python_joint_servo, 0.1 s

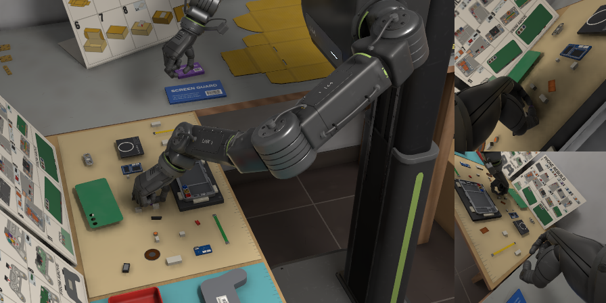R joints 95 86 -123 136 41 -41 48, 389 -269 128, 0 0 -100, 93 36 0, 7, tips 15 25 91, 15 54 91, 6 36 62, -8 34 55, -18 33 50. L joints 69 24 -107 88 29 -53 83, 546 46 2, 0 0 -100, -99 17 0, 0, tips 14 -30 90, 15 -47 91, 5 -36 62, -8 -34 55, -18 -33 49. Torso joints 817. Base. Camera 749 1248 1084, -24 -75 -61, -95 31 0
right.servo_j([1.662, 1.505, -2.152, 2.366, 0.715, -0.720, 0.842])
right.gripper.move(0.007)
right.move_thumb(0.015, 0.025, 0.091)
right.move_index(0.015, 0.054, 0.091)
right.move_middle(0.006, 0.036, 0.062)
right.move_ring(-0.008, 0.034, 0.055)
right.move_little(-0.018, 0.033, 0.050)
left.servo_j([1.206, 0.423, -1.865, 1.527, 0.507, -0.923, 1.449])
left.gripper.move(0.000)
left.move_thumb(0.014, -0.030, 0.090)
left.move_index(0.015, -0.047, 0.091)
left.move_middle(0.005, -0.036, 0.062)
left.move_ring(-0.008, -0.034, 0.055)
left.move_little(-0.018, -0.033, 0.049)
torso.move(0.817)
base.move(0.000, 0.000, 0.000)

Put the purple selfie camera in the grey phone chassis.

right.move_ring(-0.008, 0.033, 0.055)
right.move_little(-0.018, 0.032, 0.049)
left.servo_j([1.212, 0.428, -1.863, 1.538, 0.512, -0.930, 1.446])
left.move_thumb(0.014, -0.033, 0.089)
left.move_index(0.015, -0.045, 0.090)
left.move_middle(0.005, -0.036, 0.060)
left.move_ring(-0.008, -0.034, 0.053)
left.move_little(-0.018, -0.033, 0.048)
